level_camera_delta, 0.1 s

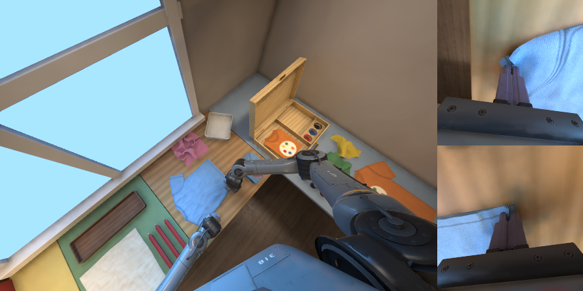R 77 937 128, 0 100 0, 70 0 -72, 5. L -30 937 -75, 1 100 0, -70 1 72, 2. Base. Head -25 67. Camera 951, 0 92 40, 100 0 0

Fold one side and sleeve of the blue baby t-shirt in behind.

R499502500500500500502 L498502500500500501499 B500500500
